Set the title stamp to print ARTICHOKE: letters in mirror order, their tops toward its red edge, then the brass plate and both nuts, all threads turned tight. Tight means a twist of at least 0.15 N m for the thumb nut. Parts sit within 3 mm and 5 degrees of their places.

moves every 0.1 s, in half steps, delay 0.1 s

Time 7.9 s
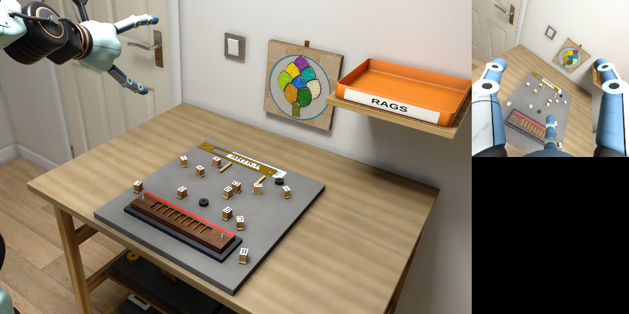C532 R450576465537538584591501459142t500418647i571541647m429541647e390523339

hold
B505499500
B517497500
B533493500
B545491500
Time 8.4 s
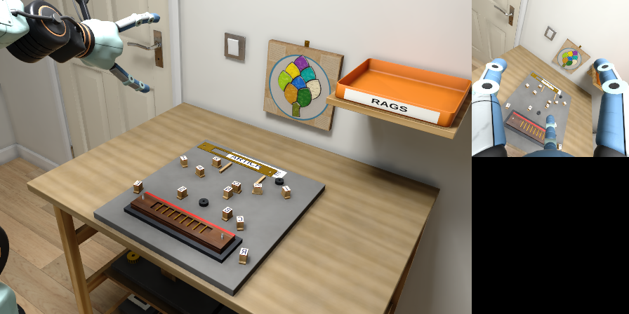C532 R454576473537538585591500459142t500418647i571541647m429541647e393523345

B551490500
B550490500
B541492500
B527495500
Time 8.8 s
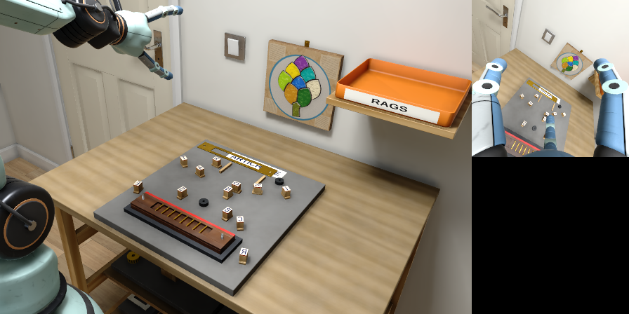C532 R462577492537539584591500459142t500418647i571541647m429541647e402523364

hold
hold
hold
hold
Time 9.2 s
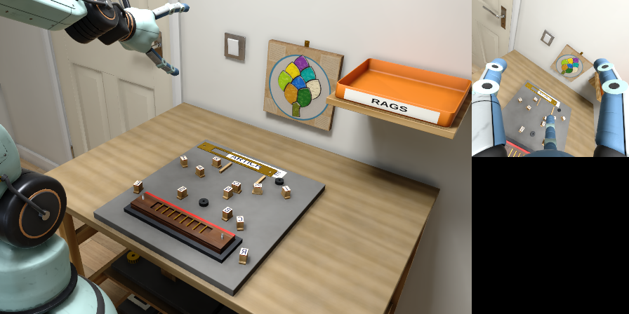C532 R463576492537538584591500459142t500418647i571541647m429541647e403523366

hold
hold
hold
hold
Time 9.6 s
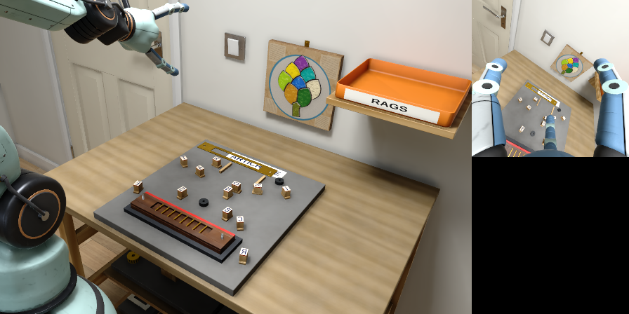C532 R463576493537538584591500459142t500418647i571541647m429541647e403523366

hold
Rt500501500i499500500m501500500
R502502502494502499500t500512500i490494500m510494500
R506504501485504495500
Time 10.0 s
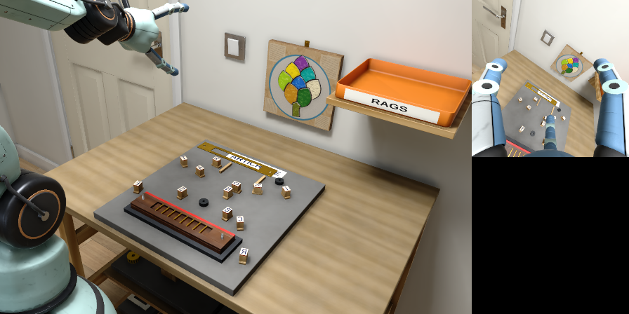C532 R463577493538541583591498459135t500425647i565538647m435538647e403522367

R512510503481502492500t500511500i491495500m509495500
R520516502479500488500t500507499i491495499m509495499
R528520503476500484500t500506500i491495500m509495500
R535524505472498483500t500505500i491495500m509495500
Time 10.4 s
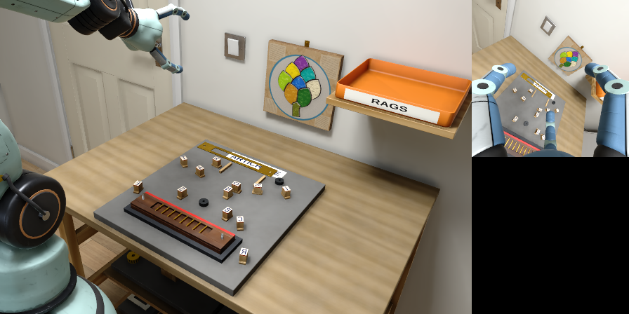C532 R467580494542549576590485460113t500434647i555532647m445532647e406521371

R541532506468496481500t500506500i490494500m510494500
R545536506468494481500t500507500i490494500m510494500
R549540505466492481500t500508500i490494500m510494500
R551542505466492483500t500508500i490494500m510494500
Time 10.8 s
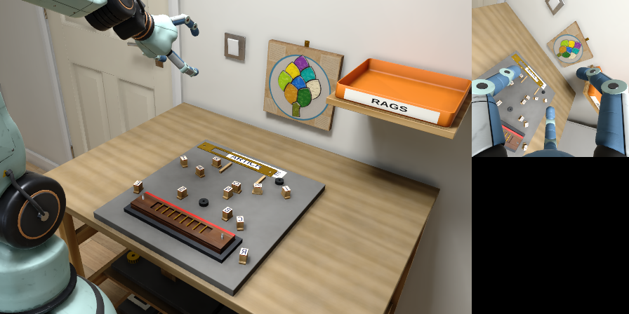C532 R478589495547561563588461472088t500443647i543525647m457525647e409520381

R551544505466490485500t500508500i490494500m510494500
R551546503469490487500t500508500i490494500m510494500
R551550503471490491500t500508500i489494500m511494500
R551552503471488493500t500511500i489494500m511494500
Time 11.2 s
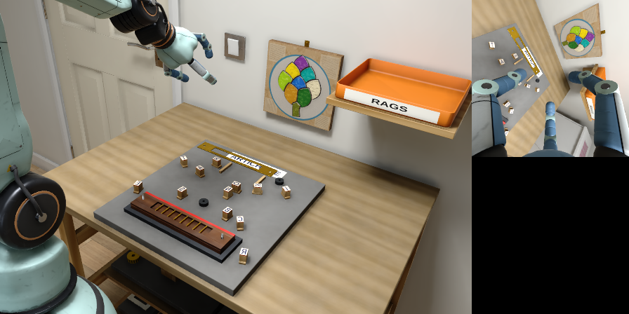C532 R488599495548570553586450488067t500452647i533519647m467519647e415520394

R551552503473488494500t500512500i489494500m511494500
R548552501476488496500t500512500i495497500m505497500
R548552499478486496500t500512500i496498500m504498500
R550554499480486496500t500507499i498499499m502499499
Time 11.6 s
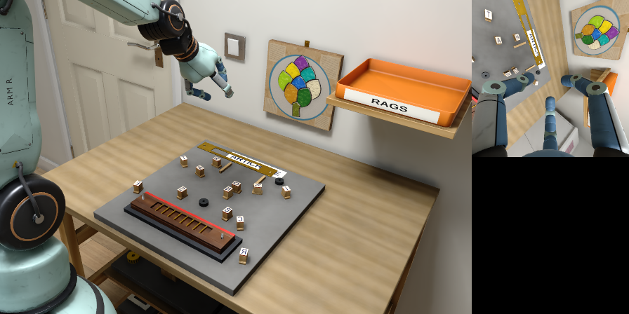C532 R498611495545578544585447506044t500466647i524514647m476514647e423522405

R550554499480486498500t500507498i489493496m511493496
R550556497480484500500t500505500i499499500m501499500
R548556497480482500500t500506498i493496497m507496497
R548556496480482500500t500513496i487493494m513493494
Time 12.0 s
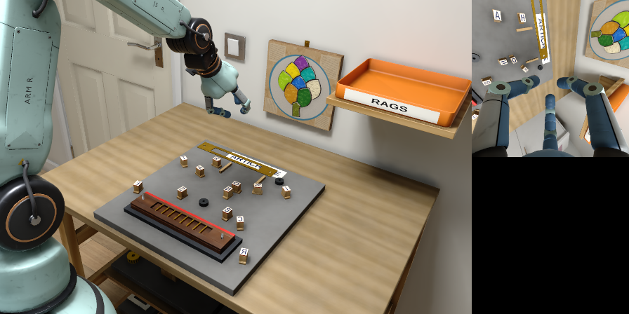C532 R510624494540584536582450527029t500475645i518510645m482510645e433526416

R550556493480480500500t500501501i503502501m497502501
R550556493478478502500i507504503m493504503
R548554494476476504500t500494503
R548552494476474504500
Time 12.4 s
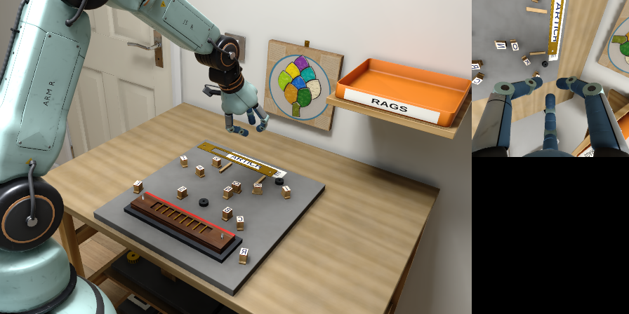C532 R519635493533590529578457545032t500475647i520512646m480512646e444533424

R548552494476472506500
R548550494476468506500
R549550491474464506500
R549550491474460506500
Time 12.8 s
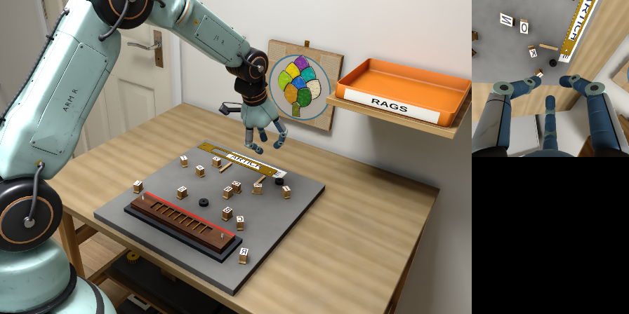C532 R531648490522596517563473573035t500474647i522513647m478513647e457542431

R545548492477458508500
R541546492481458508500
R537542492483460508500
R531538493485462507500
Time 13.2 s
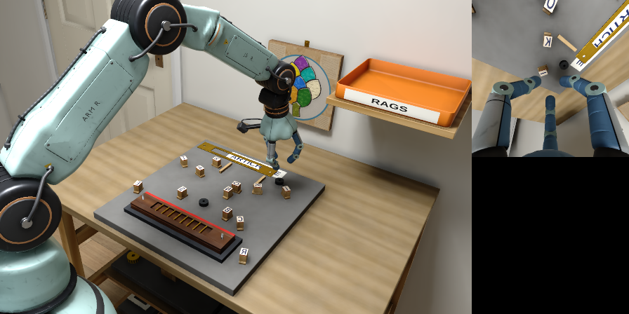C532 R538657489512599509542487590035t500474647i522513647m478513647e468554437

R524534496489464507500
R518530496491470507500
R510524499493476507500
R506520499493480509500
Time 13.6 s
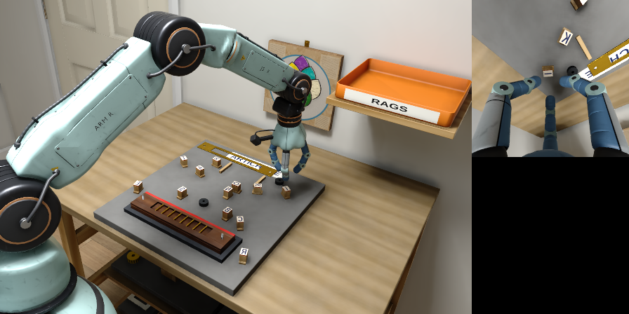C532 R542664488504600503518496598035t500474647i522513647m478513647e475564439

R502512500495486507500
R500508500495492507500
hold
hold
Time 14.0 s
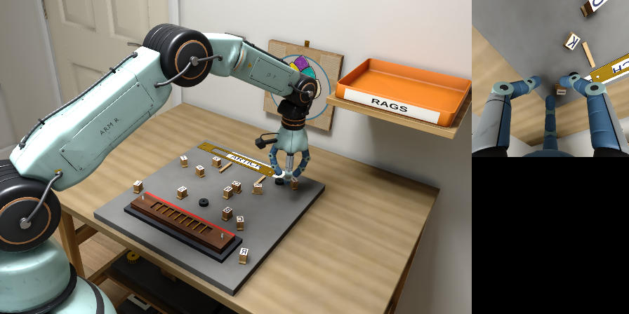C532 R542665488500600500513500599035t500474647i522513647m478513647e477568441

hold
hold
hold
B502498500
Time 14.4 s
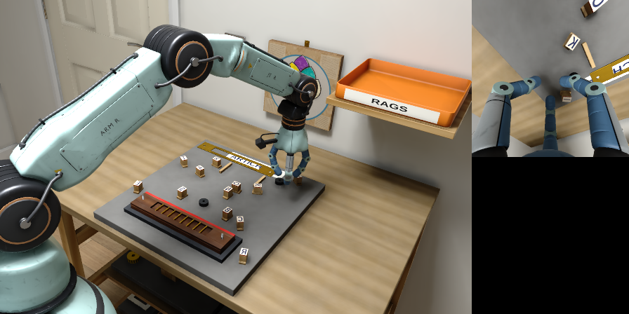C532 R542665488500600500513500599035t500474647i522513647m478513647e477568441

B508495500
B512492500
B509494500
hold
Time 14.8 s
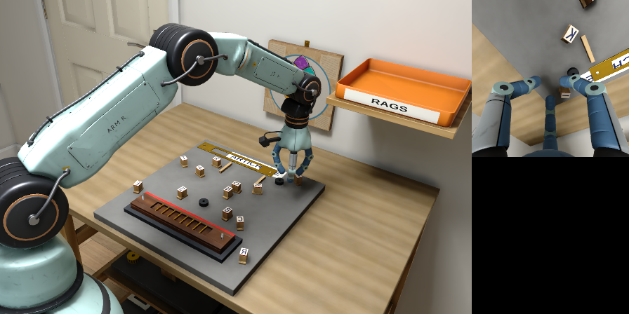C532 R546666491500600500513500599035t500474647i522513647m478513647e481568444

hold
hold
hold
hold
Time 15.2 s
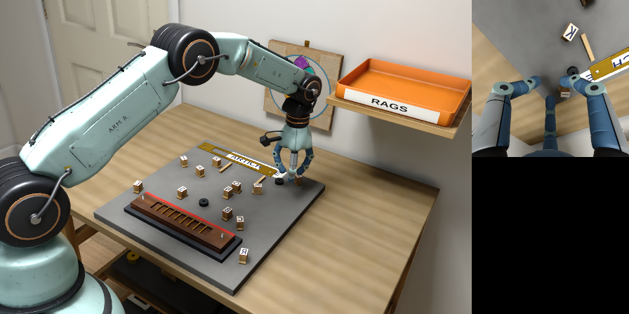C532 R545665490500600500513500599035t500474647i522513647m478513647e480568443

hold
hold
R505500508498502498500t500501500i498499500m502499500
R512500519498502496500t500505499i494496498m506496498
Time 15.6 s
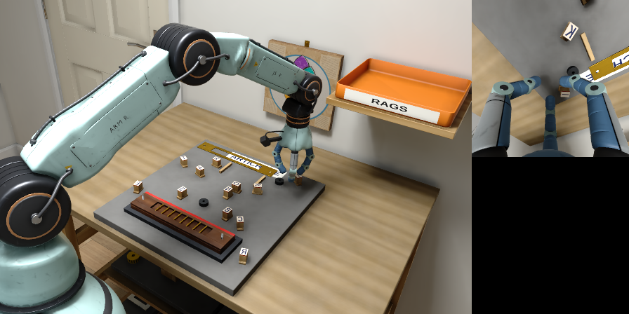C532 R546665492501600499514501599034t500475647i521512647m479512647e481569444

R521502534493504493500t500502499i497498499m503498499
R528500546491506489500t500501500i501500500m499500500
R531504549491506487500t500499501i502502501m498502501
R528508544493506489500
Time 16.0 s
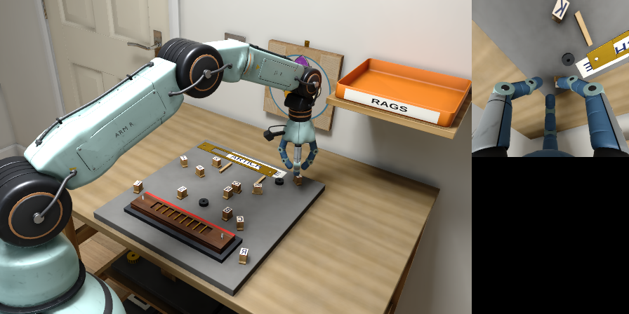C532 R552666501508599493518506598031t500476647i520512646m480512646e482580450

R519518526495504492500
R509526513
R503524506
R500518502
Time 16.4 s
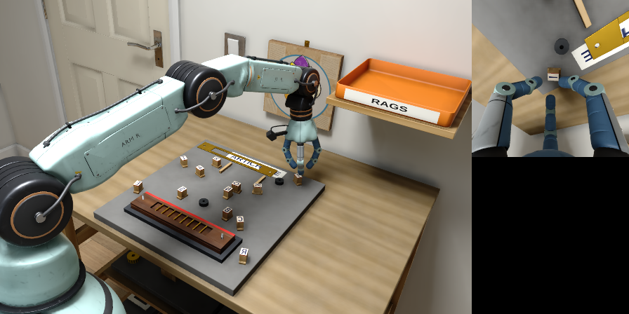C532 R554670504510599491519507598031t500476647i520512646m480512646e484590453

R500510500
hold
hold
hold
R500508500
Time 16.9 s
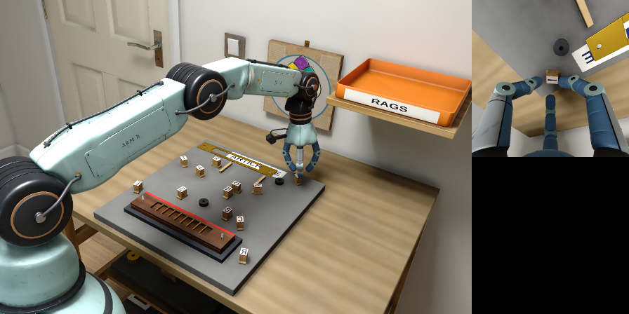C532 R554671504511599491519507598031t500476647i520512646m480512646e484590453

R502518502
R502522502
R500520502
R500514502
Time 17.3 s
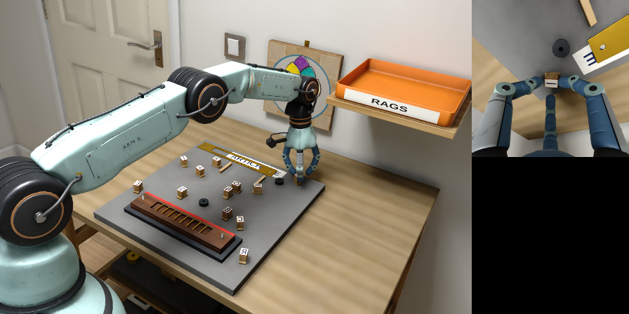C532 R555675504510599491519507598031t500476647i520512646m480512646e485593453

R500512500498498500500
hold
R500502500500500500500
hold
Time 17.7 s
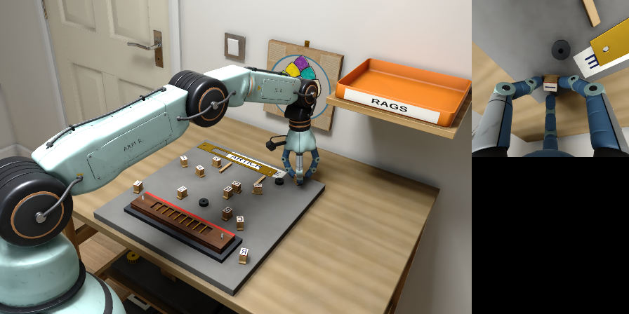C532 R555677504510599491518507598031t500476647i520512646m480512646e485595453

Rt500506500i496497500m504497500
R500502500
Rt500506500
Rt500501500i500499500m504497500
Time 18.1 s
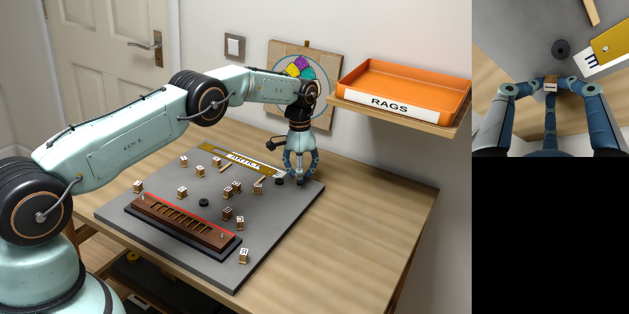C532 R555677504510599491519507598023t500481647i518511647m483510646e485595453

Rt500502499i498499499m501499500
Rt500505497i494496497m505497497
Rt500509496i490494495m508496495
Rt500510496i489492494m509495495
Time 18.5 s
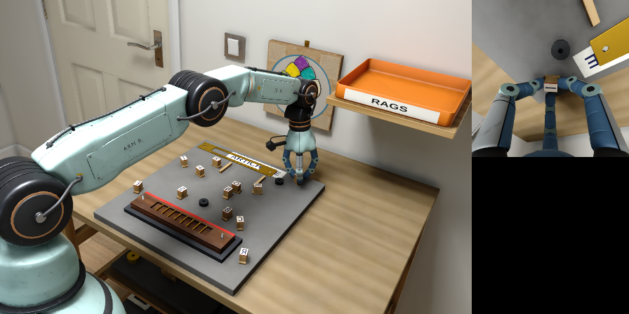C532 R555677504510599491519507598018t500483646i516511646m488507644e485595453

Rt500508497
Ri491490495m503498499
Ri492489495m502499499
hold
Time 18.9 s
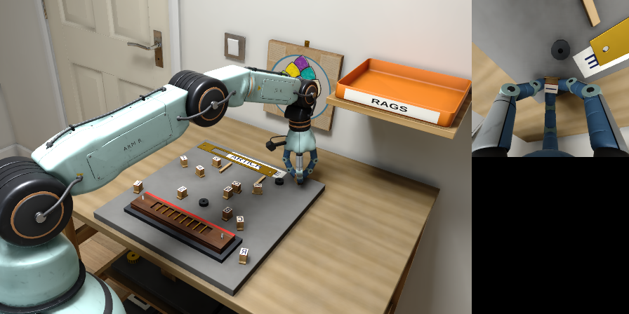C532 R555677504510599491519507598014t500483646i515512646m491505643e485595453

hold
R500490500
R500480500
R500466498
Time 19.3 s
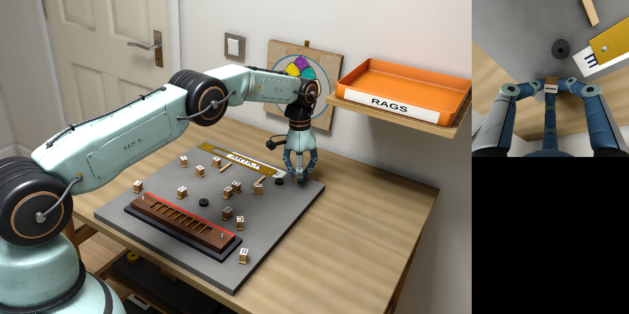C532 R554675504510599491519507598014t500483646i515512646m492505642e485594453

R496456496500502500500i493488495m503500499
R483450488500506500500
R466452477500512500500
R446456463500518500500
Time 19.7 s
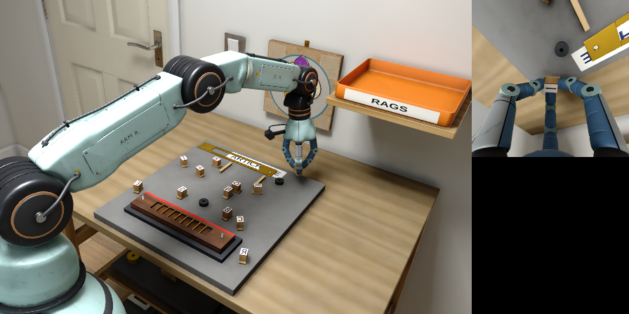C532 R551665501510599490523507597014t500483646i516511646m492505642e481581451

R431468448500524500500
R420484441500528500500
R416496438498530500500
R412500436498532502500
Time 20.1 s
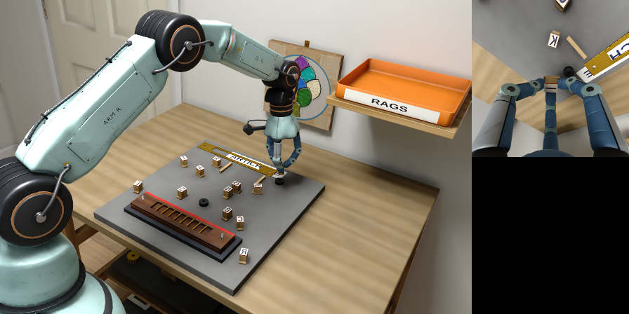C532 R532661487509599488545507589014t500483646i516511646m493505642e470558445

R410502436500532502500
R410502436500532502500
R414500438498532502500
R412500436498532502500
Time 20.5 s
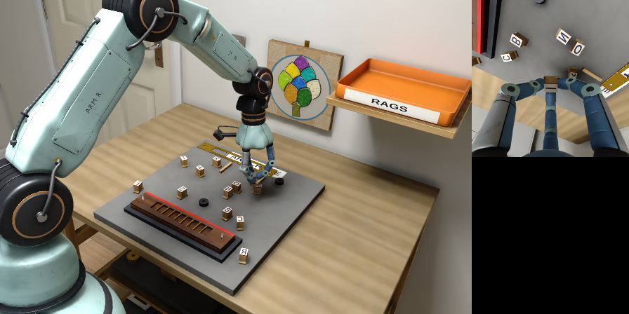C532 R512661474506599487565506576014t500483646i516511646m493505642e460544438

R412502436498532502500
R414502436500532502500m501500500
R414500438500530502500
R416500440498530502500
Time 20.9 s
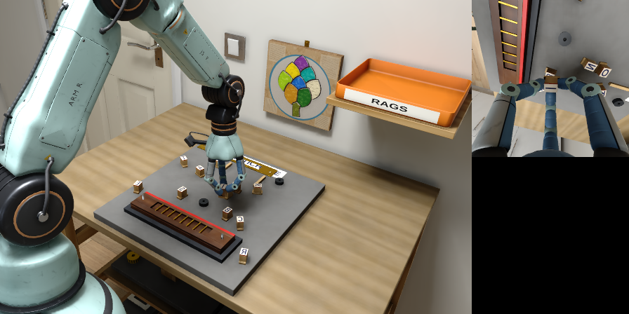C532 R493661460502599486581506559015t500483646i516511646m492506643e449535430

R420502443498528502500
R435506452500524502500
R450510464500518502500
R470522479500510502500
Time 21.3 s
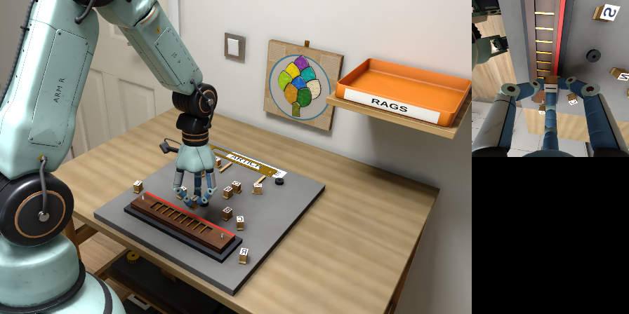C532 R481662451500599486589507545015t500483646i516511646m492506643e443530424

R487530491500506500500
R496528496i493488495m501499499
R498520500498500502500
R500512500
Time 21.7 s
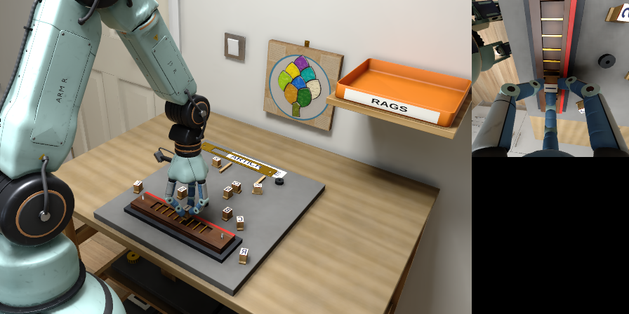C532 R479668450498599486590508543015t500483646i517510646m493505642e445532427

hold
hold
hold
R500502496504508500500
R499508494506516499500
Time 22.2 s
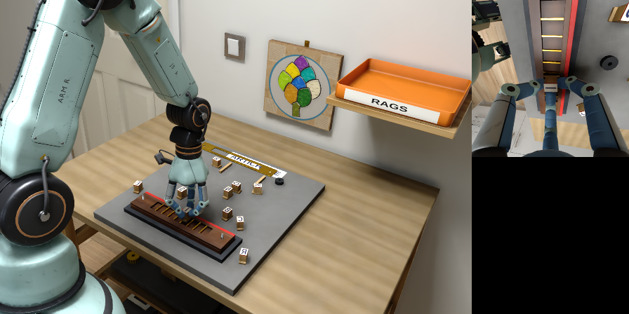C532 R479668450498599486590507543015t500483646i517510646m493505642e445532427

R500508496504512500500
R500508500502504500500
R500508500
R500508500t501508497i491490495m499499500
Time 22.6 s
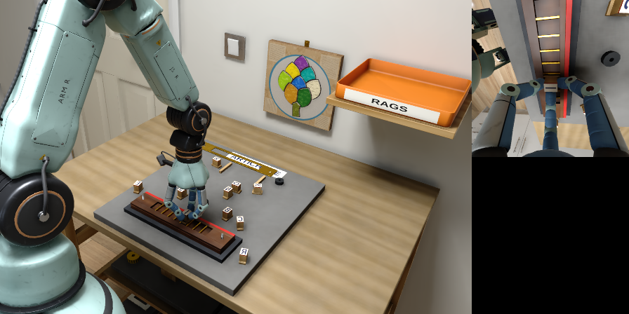C532 R479670449498599489593506536015t500483646i517510646m493505642e446532428

R500506500
R500504500
Ri490490494m502499499
hold
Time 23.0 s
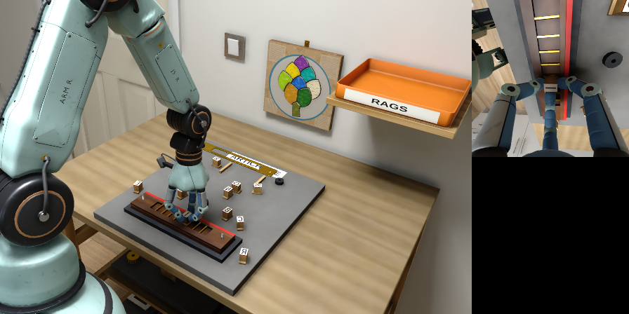C532 R479671449498599489593506536015t500483647i517510646m492505642e447533428

hold
Rt500504498i495495497m501500499
R500496500t500499500i500499500m499500500
Rt500498500i502501500m497501500
